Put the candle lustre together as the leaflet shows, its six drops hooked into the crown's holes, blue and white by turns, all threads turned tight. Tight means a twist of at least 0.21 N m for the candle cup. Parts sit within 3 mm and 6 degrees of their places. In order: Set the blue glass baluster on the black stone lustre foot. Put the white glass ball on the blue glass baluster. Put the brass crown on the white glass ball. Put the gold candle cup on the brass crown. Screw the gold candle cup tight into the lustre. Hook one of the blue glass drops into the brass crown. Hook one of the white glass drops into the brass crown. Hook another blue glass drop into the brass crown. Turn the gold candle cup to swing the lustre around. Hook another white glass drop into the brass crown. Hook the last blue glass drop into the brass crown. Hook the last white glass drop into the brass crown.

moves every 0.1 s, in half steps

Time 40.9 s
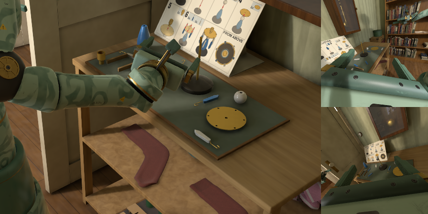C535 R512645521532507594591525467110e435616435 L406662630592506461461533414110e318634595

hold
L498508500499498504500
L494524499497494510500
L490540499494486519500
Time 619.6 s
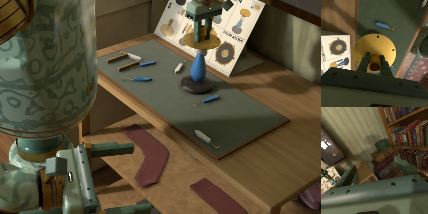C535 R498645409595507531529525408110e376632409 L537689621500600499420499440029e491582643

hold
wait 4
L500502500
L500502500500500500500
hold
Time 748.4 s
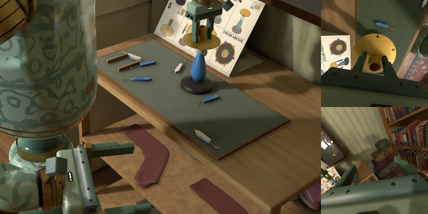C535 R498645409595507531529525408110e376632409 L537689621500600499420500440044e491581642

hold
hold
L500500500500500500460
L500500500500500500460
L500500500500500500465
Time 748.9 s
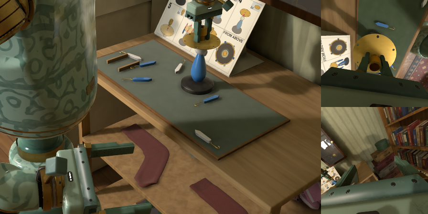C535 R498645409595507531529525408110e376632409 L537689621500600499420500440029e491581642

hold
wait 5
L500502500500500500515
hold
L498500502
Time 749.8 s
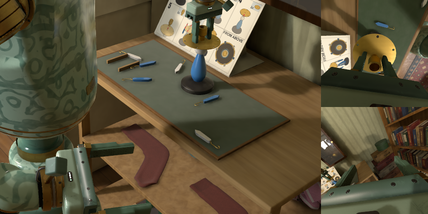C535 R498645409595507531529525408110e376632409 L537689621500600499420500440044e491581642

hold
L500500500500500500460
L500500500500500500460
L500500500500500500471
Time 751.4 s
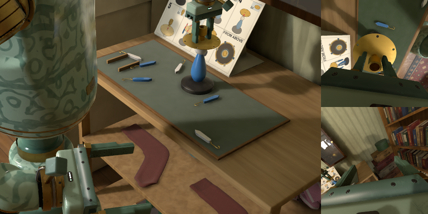C535 R498645409595507531529525408110e376632409 L537689622500600499420500440044e491581642

hold
hold
L500500500500500500460
L500500500500500500460
L500500500500500500470
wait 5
L500502500
hold
hold
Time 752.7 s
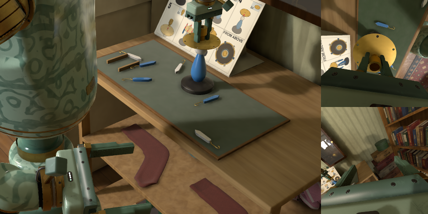C535 R498645409595507531529525408110e376632409 L537689622500600499420500440029e492581642

L500502500500500500515
hold
L498500500
hold
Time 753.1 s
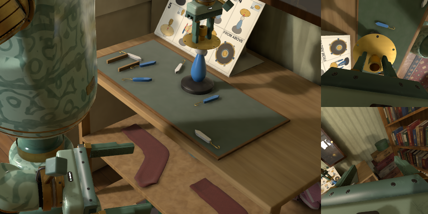C535 R498645409595507531529525408110e376632409 L537689621500600499420500440044e492581642

hold
hold
L500500500500500500460
L500500500500500500460
L500500500500500500460
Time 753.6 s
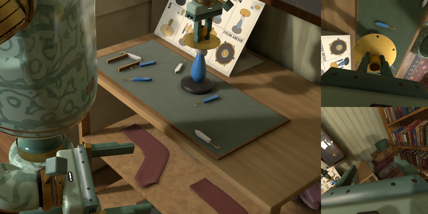C535 R498645409595507531529525408110e376632409 L537689621500600499420500440029e492581642

L500500500500500500490
L500500500500500500490
L500500500500500500490
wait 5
L498502500
hold
hold
L500502500500500500515
hold
L498500502
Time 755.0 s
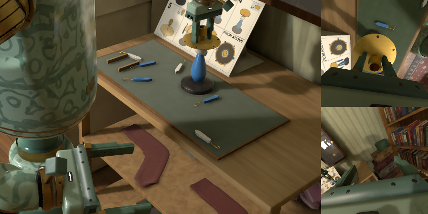C535 R498645409595507531529525408110e376632409 L537689621500600499420500440044e492581642

hold
L500500500500500500460
L500500500500500500460
L500500500500500500471
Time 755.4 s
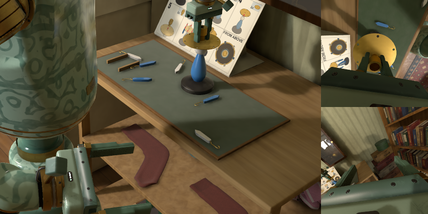C535 R498645409595507531529525408110e376632409 L537689622500600499420500440029e491581642

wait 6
L500502500
hold
hold
L500502500500500500515
hold
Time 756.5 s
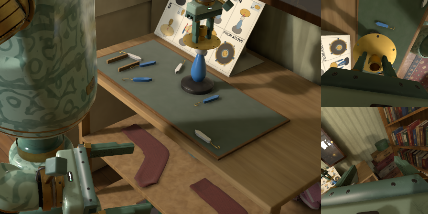C535 R498645409595507531529525408110e376632409 L537689622500600499420500440044e492581642

L500500500
hold
L500500500500500500460
L500500500500500500460
L498500500500500500465
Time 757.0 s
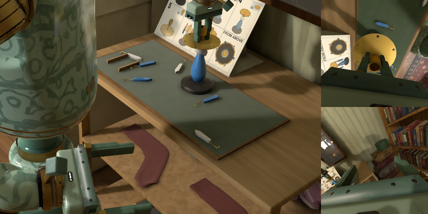C535 R498645409595507531529525408110e376632409 L537689622500600499420500440029e492581642

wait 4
L500502500
hold
hold
L500502500498500498515
hold
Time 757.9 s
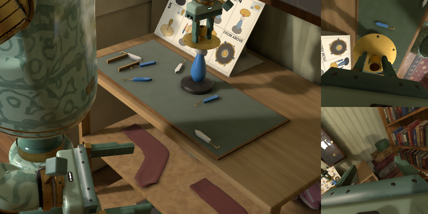C535 R498645409595507531529525408110e376632409 L537689621501600499420500440044e491581642

L500500500500500500500
hold
L500500500
hold
L500500500500500500460
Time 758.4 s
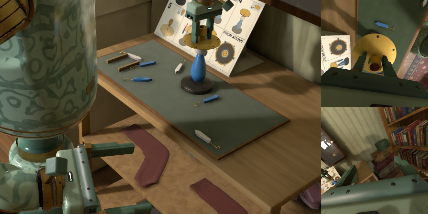C535 R498645409595507531529525408110e376632409 L537689621500600499420500440044e491581642

L500500500500500500460
L500500500500500500460
L500500500500500500490
L500500500500500500490
L500500500500500500490
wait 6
L500502500
hold
hold
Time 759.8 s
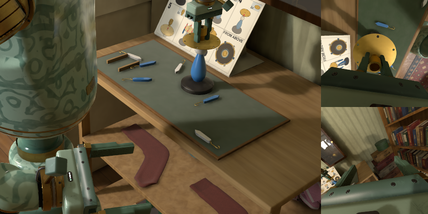C535 R498645409595507531529525408110e376632409 L537689621500600499420500440029e492581642

L500502500500500500515
L500500500
hold
hold
L498500502500500500460
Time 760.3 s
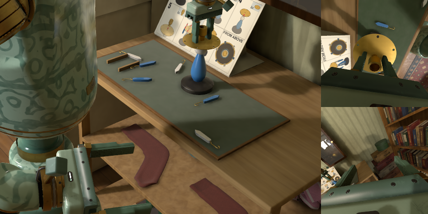C535 R498645409595507531529525408110e376632409 L537689621500600499420500440044e492581642

L498500502500500500460
L500500500500500500464
L500500500
hold
hold
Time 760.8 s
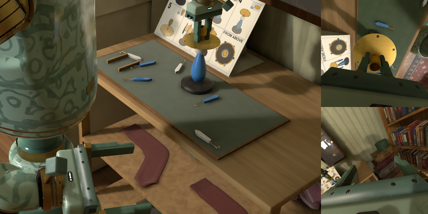C535 R498645409595507531529525408110e376632409 L537689622500600499420500440029e491581642

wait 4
L500502500
hold
hold
L500502500500500500515
hold
L500500500
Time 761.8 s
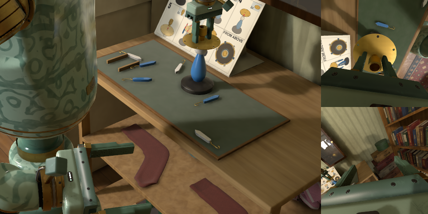C535 R498645409595507531529525408110e376632409 L537689622500600499420500440044e492581642

hold
hold
L500500500500500500460
L500500500500500500460
L500500500500500500465
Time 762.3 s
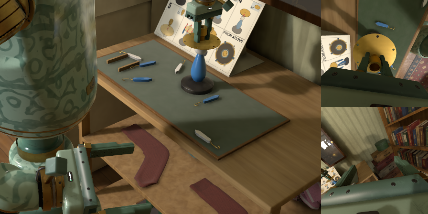C535 R498645409595507531529525408110e376632409 L537689621500600499420500440029e492581642

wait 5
L500502500
hold
hold
L500502500500500500515
L500500500
hold
hold
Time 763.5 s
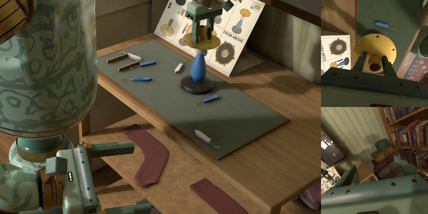C535 R498645409595507531529525408110e376632409 L537689621500600499420500440044e492581642

L498500500500500498460
L498500500498500500460
L500500502498500500464
hold
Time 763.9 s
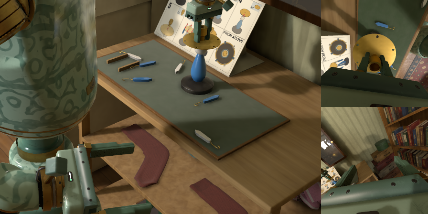C535 R498645409595507531529525408110e376632409 L537689621500600499420500440029e491581642

L500500500500500500500
hold
hold
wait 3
L498502502500500500515
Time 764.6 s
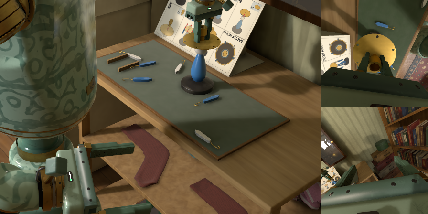C535 R498645409595507531529525408110e376632409 L537689621500600499420500440029e491581642

hold
L500500500
L500500500
L500500500500500500460
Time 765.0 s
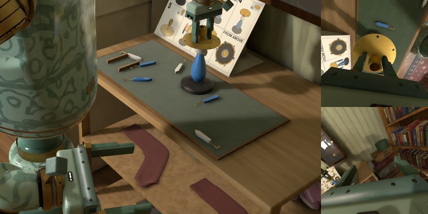C535 R498645409595507531529525408110e376632409 L537689622500600499420500440042e491581642

L500500500500500500460
L500500500500500500471
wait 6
L500502500
hold
hold
L500502500500500500515
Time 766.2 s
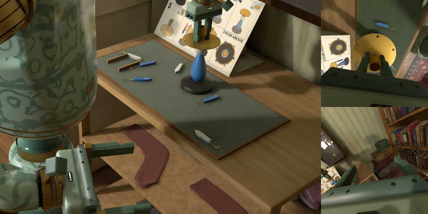C535 R498645409595507531529525408110e376632409 L537689622500600499420500440029e491581642

hold
L500500500
hold
hold
L498500500500500500460
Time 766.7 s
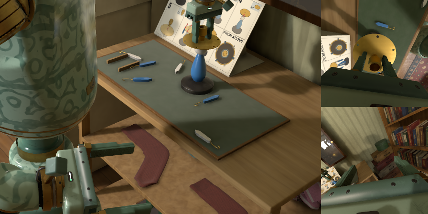C535 R498645409595507531529525408110e376632409 L537689621500600499420500440044e491581642

L498500500500500500460
L500500500500500500467
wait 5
L500502500
hold
hold
L500502500500500500515
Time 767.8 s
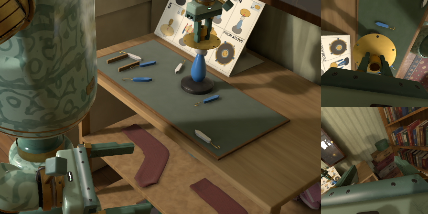C535 R498645409595507531529525408110e376632409 L537689621500600499420500440029e492581642

hold
L500500500
hold
hold
L500500502500500500460
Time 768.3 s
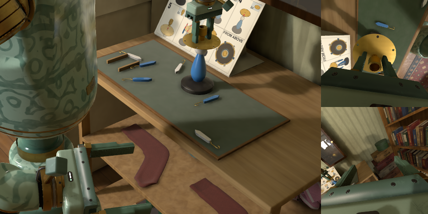C535 R498645409595507531529525408110e376632409 L537689621500600499420500440044e492581642

L500500502500500500460
L498500500500500500468
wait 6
L500502500
hold
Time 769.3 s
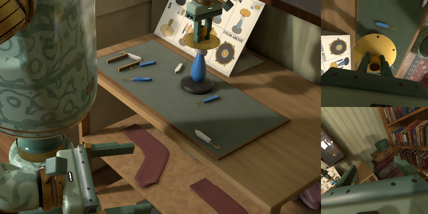C535 R498645409595507531529525408110e376632409 L537689621500600499420500440029e492581642

hold
hold
L500502500500500500515
L500500500
hold
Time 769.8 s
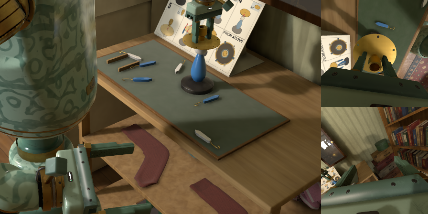C535 R498645409595507531529525408110e376632409 L537689621500600499420500440044e492581642

hold
L500500500500500500460
L500500500500500500460
L498500500500500500470
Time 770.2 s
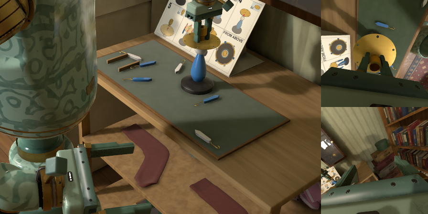C535 R498645409595507531529525408110e376632409 L537689621500600499420500440029e492581642

Le491506507
hold
hold
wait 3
L500502500
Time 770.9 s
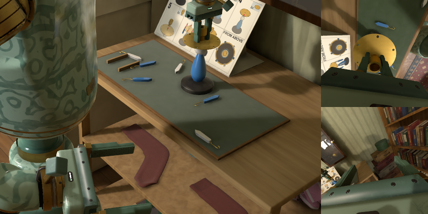C535 R498645409595507531529525408110e376632409 L537689621500600499420500440029e491582643

hold
hold
hold
L500502502500500500515
L500500502
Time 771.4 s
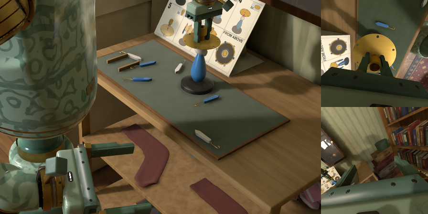C535 R498645409595507531529525408110e376632409 L537689622500600499420500440037e491582643

hold
hold
L500500500500500498460
L500500500500500498460
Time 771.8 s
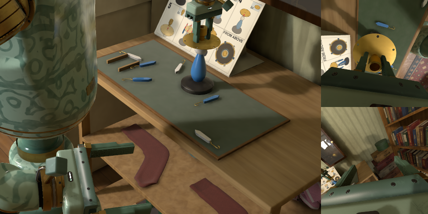C535 R498645409595507531529525408110e376632409 L537689622501600499420500440029e491582643

L500500500500500500464
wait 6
L500502500
hold
hold
L500502500498500500515
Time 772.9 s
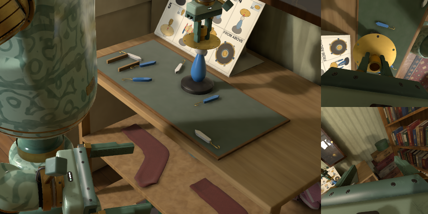C535 R498645409595507531529525408110e376632409 L537689622500600499420500440029e491582643

L500500500
L500500500500500500500
hold
hold
hold
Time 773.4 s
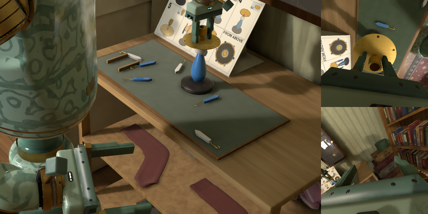C535 R498645409595507531529525408110e376632409 L537689622500600499420500440044e491582643

L498500500500500500460
L498500500500500500460
L500500500500500500471
hold
hold
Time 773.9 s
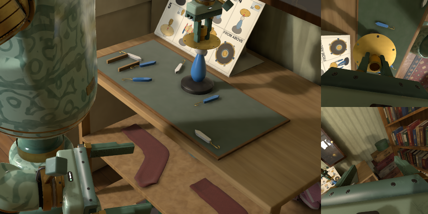C535 R498645409595507531529525408110e376632409 L537689622500600499420500440029e491582643

hold
hold
L500502500
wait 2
L500502500500500500515
hold
L500500500
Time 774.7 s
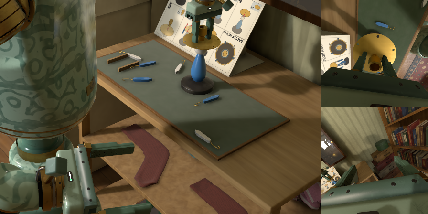C535 R498645409595507531529525408110e376632409 L537689621500600499420500440044e491582643

hold
L500500500500500500460
L500500500500500500460
L500500500500500500471
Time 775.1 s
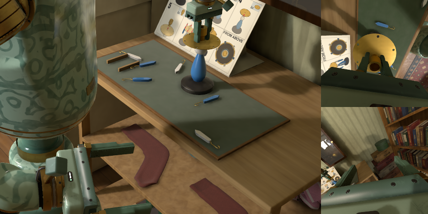C535 R498645409595507531529525408110e376632409 L537689621500600499420500440029e491582643

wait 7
L500502500
hold
hold
L500502500500500500515
hold
L498500500
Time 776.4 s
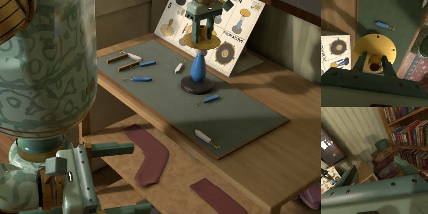C535 R498645409595507531529525408110e376632409 L537689621500600499420500440044e491582643

hold
hold
hold
L500500500500500500460
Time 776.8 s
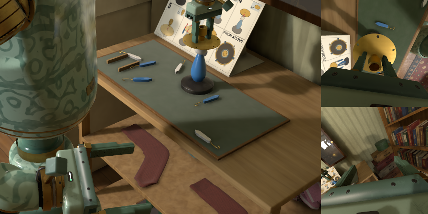C535 R498645409595507531529525408110e376632409 L537689621500600499420500440039e491582643

L500500500500500500460
L500500500500500500471
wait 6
L500502500500500500515
L500500500
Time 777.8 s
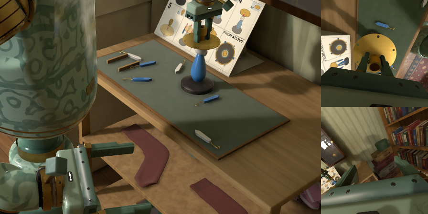C535 R498645409595507531529525408110e376632409 L537689621500600499420500440043e491582643

hold
hold
L498500500500500500460
L500500500500500500460
L500500500500500500460
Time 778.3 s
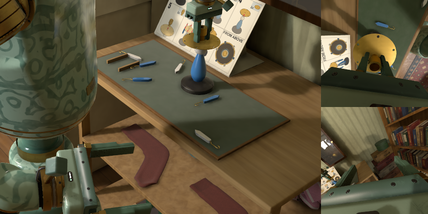C535 R498645409595507531529525408110e376632409 L537689621500600499420500440029e491582643

L500500500500500500490
L500500500500500500490
L500500500500500500490
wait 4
L500502500
hold
hold
L500502500500500500515
hold
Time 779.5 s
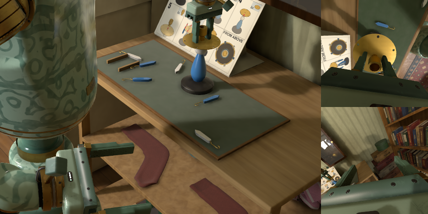C535 R498645409595507531529525408110e376632409 L537689621500600499420500440044e491582642

L498500500
hold
hold
hold
L500500502500500500460
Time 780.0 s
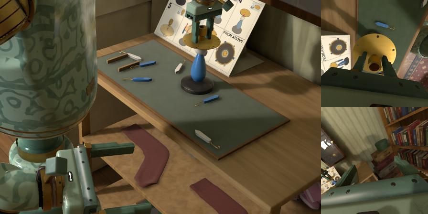C535 R498645409595507531529525408110e376632409 L537689621500600499420500440044e491582643

L500500502500500500460
L500500500500500500470
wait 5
L500502500
hold
hold
L500502500498500500515
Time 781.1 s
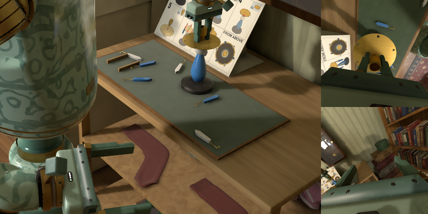C535 R498645409595507531529525408110e376632409 L537689622500600499420500440029e491582643

hold
L500500500500500500500
hold
hold
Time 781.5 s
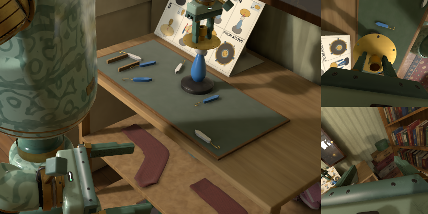C535 R498645409595507531529525408110e376632409 L537689622500600499420500440044e491582643

L498500500
L498500500500500500460
L500500500500500500460
L500500500500500500471
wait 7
L500502500
hold
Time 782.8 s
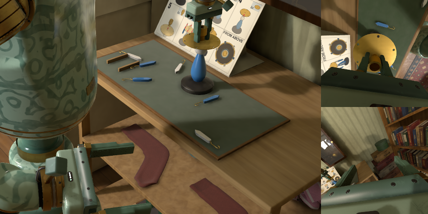C535 R498645409595507531529525408110e376632409 L537689622500600499420500440029e491582643

hold
L500502500500500500515
hold
L498500500
hold
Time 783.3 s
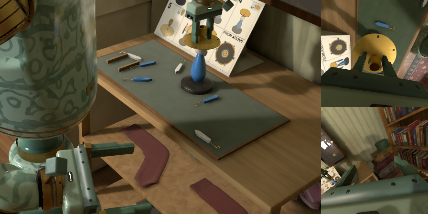C535 R498645409595507531529525408110e376632409 L537689621500600499420500440044e491582643

hold
hold
L500500500500500500460
L500500500500500500460
L500500500500500500471
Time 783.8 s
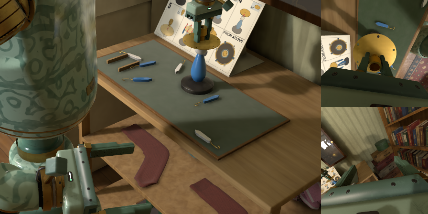C535 R498645409595507531529525408110e376632409 L537689622500600499420500440029e491582643

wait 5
L500502500
hold
hold
L500502500500500500515
hold
L500500500
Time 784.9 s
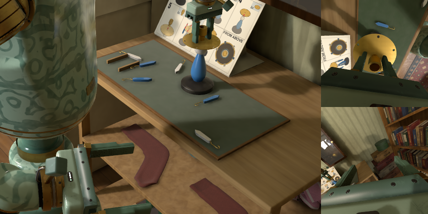C535 R498645409595507531529525408110e376632409 L537689621500600499420500440044e491582642

hold
hold
L498500500500500500460
L498500500500500500460
L500500500500500500471
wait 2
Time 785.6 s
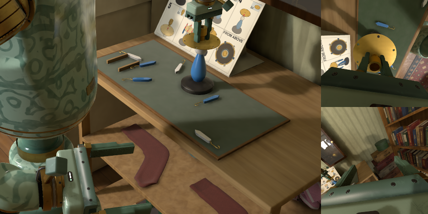C535 R498645409595507531529525408110e376632409 L537689621500600499420500440029e491582642

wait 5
L500502500
hold
hold
L500502500500500500515
hold
L498500500
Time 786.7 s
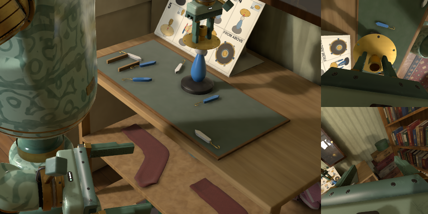C535 R498645409595507531529525408110e376632409 L537689621500600499420500440044e491582642

hold
hold
hold
L500500500498500500460
L500500500498500500460
